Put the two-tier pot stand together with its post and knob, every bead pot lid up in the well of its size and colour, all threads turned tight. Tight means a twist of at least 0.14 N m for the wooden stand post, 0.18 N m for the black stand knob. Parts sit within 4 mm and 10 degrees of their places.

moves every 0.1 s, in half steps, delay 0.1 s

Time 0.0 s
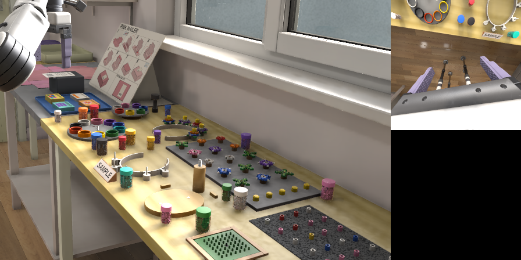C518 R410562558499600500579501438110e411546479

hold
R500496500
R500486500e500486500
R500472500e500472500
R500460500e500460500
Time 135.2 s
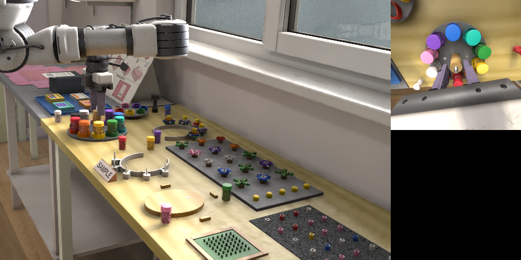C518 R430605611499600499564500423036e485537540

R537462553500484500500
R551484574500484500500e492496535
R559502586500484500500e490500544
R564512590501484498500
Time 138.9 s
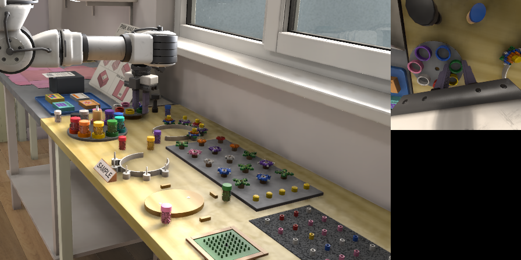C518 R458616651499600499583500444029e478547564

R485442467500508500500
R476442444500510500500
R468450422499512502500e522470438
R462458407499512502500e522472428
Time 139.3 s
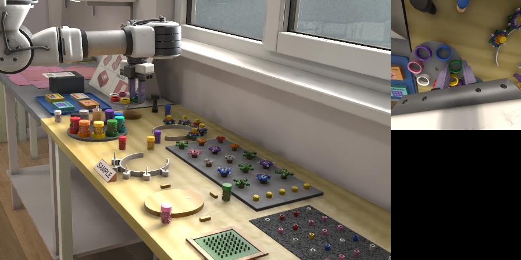C518 R452603638500600500578500437029e482541555

R460464403499510502500e519472425
R458468402499510502500
R458470402499510502500
R458472402497510500500
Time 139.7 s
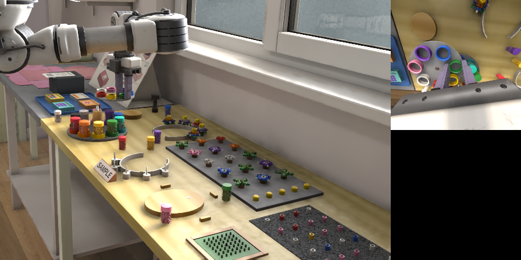C518 R444596617499600500573500432029e485536539

R460476406497510500500e504478434
R466488421499510502500
R474504440
R484516466499504502500
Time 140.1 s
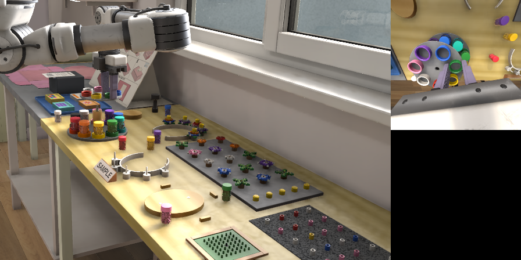C518 R437595602499600499569500428029e486533527

R494524488
R498520499
R500514500
R500506500
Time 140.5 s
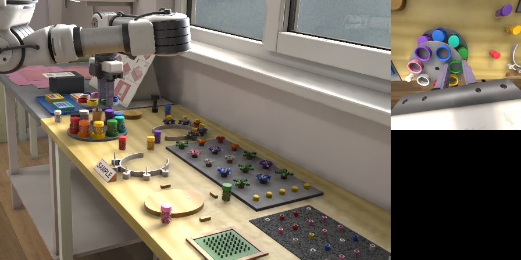C518 R437598602499600498568499427029e486535527

hold
R500502500
hold
hold
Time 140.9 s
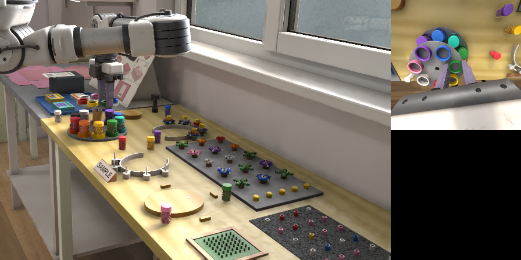C518 R437599601499600498568499427029e486536527

hold
R500504500503498500500
R500510500
R500514500
R500516500
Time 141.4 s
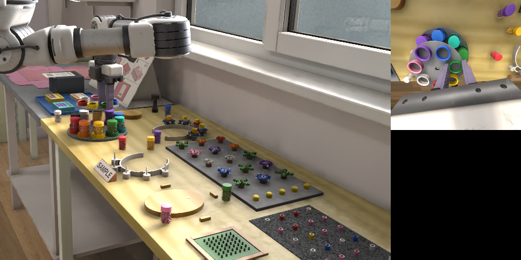C518 R437601601499600499569500428029e486537526

R500512500
R500510500
hold
hold
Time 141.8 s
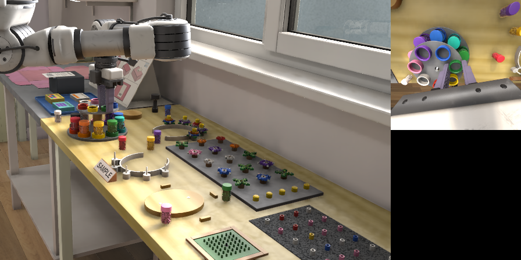C518 R437603601499600499569500428029e486538526

hold
R500504500
R500508500
R500508500
R502504501500500500511
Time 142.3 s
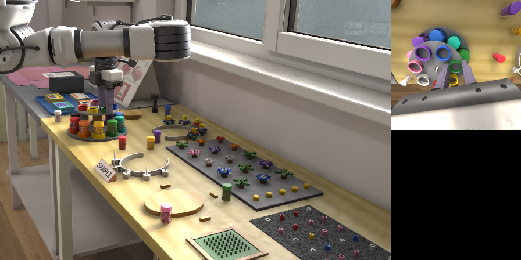C518 R437604601499600500569500428029e487539526

hold
R500502500
hold
hold
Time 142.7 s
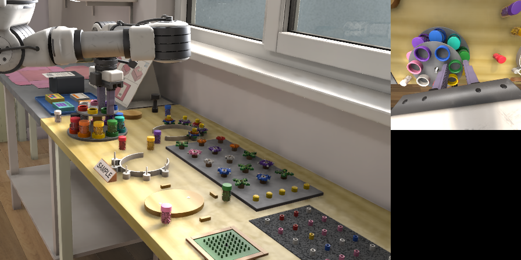C518 R437604601499600500569500428039e487539526

hold
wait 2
R499490502500496500500
R501476506500488500500e500484500
R511468522500478500500e498480512
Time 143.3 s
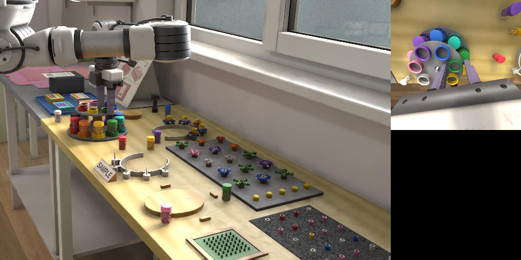C518 R437602602499600500572500430040e486538527

R519466544500468500506
R529474569500462500500
R538486587500462500500
R541494595500462500500
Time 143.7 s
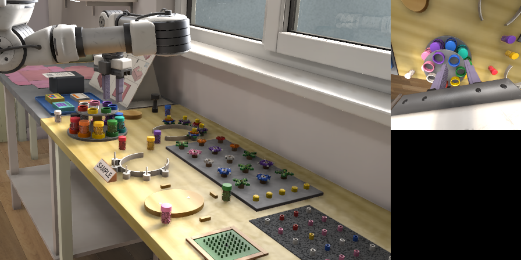C518 R443597615499600499587501451046e486536536

R542496598501462498500e488500572
R542498601501462498500
R542498601501462498500
R543500599500462500500
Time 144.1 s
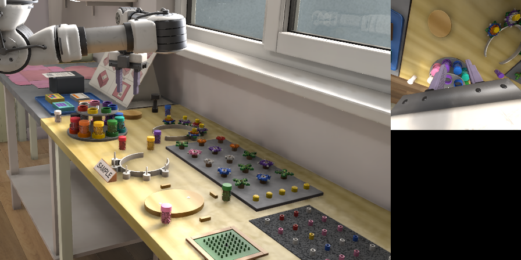C518 R452596636499600499597501477046e483538552

R543500599501464498500
R543500599501464498500e467500579
R542500598501462498500
R542502598501462498500
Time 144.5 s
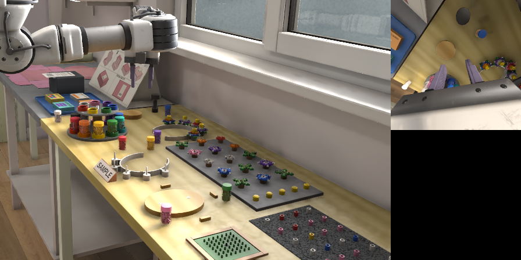C518 R461596657499600499600501504046e476539569

R540506594501462498500
R534514579501468498500
R525522559501476498500
R515528533501486498500
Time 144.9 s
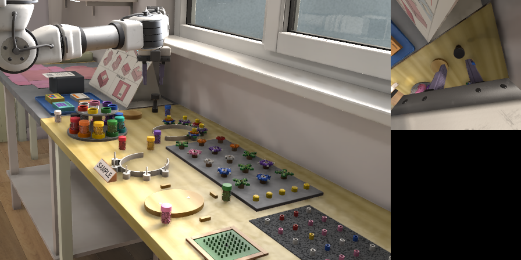C518 R468599673499600499596502527046e466542584

R506526512
R502520501
R501514498
R500510500
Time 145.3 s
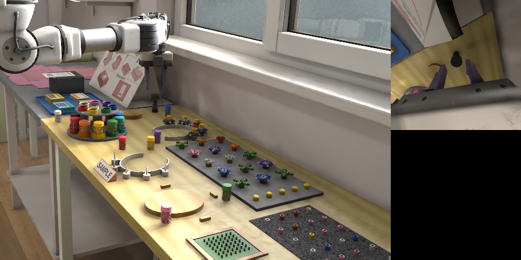C518 R468603675499600499596501529046e465545585

hold
hold
hold
hold
R503510500e500498500
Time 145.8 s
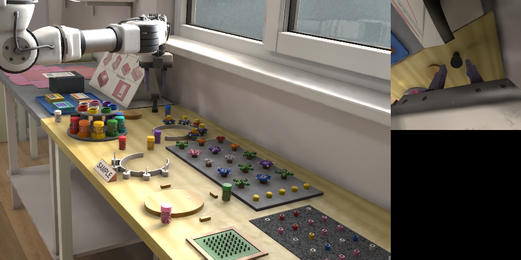C518 R468604675499600499596501529046e465545585

R506520499e501506498
R503530500e501512498
R500534500
R500530500
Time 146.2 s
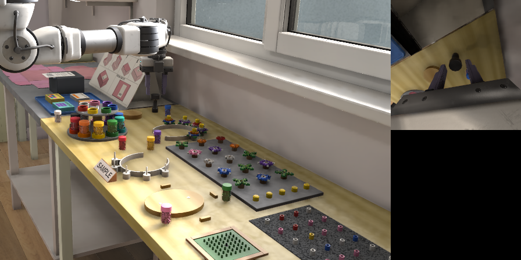C518 R469610675499600499596501529046e465547585

R500518500
R500508500
R500502500
hold
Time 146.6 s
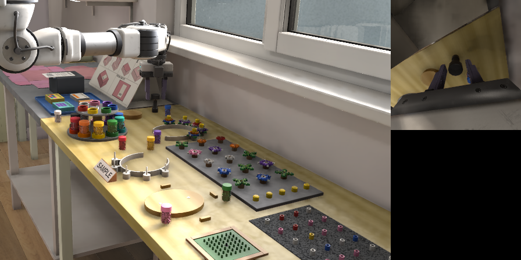C518 R469612675499600499596501529046e465548585

R500500500502500501473
hold
hold
hold
hold
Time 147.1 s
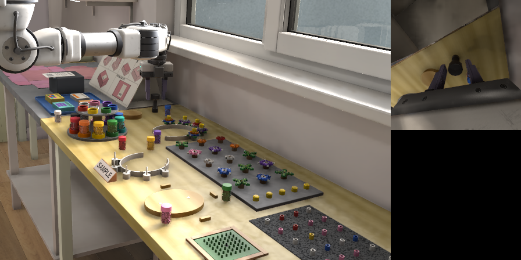C518 R469612675499600500596501529041e465548585

hold
hold
hold
R500488500500496500500
R500472497500490500500
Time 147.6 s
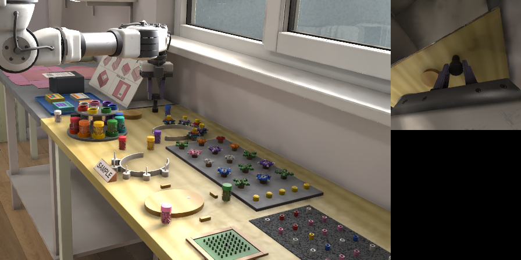C518 R469612675499600500596501530030e465548585

R495448491498478499500
R488434477498466499500e516462477
R472436455500462500500e532458457
R459446430499462502500
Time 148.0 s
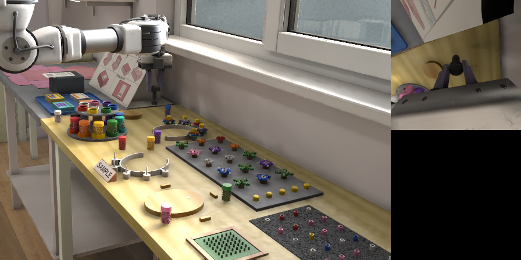C518 R467601671500600500588500547030e469541580

R448458414499462502500
R445470409499460502500
R443474408499460502500
R443476408499462502500e529486436
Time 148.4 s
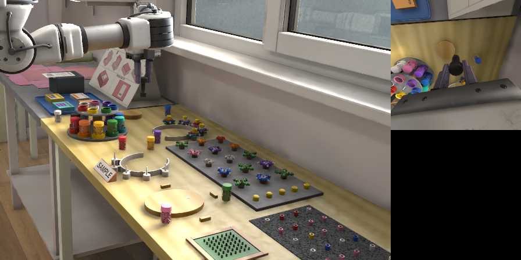C518 R456592654500600500571500570030e478538564

R443476408499462502500e525486438
R443476408499462502500e521486440
R443476408499460502500e517490444
R442476407499460502500e513492449
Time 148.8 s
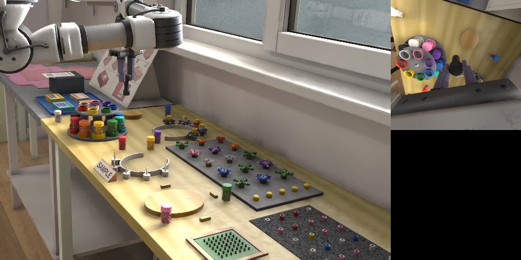C518 R444587634500600500549500587030e482535551

R443478408499462502500e512496450
R445482412499462502500e510500456
R454494427499468502500e506504467
R464508443499474502500e506510474
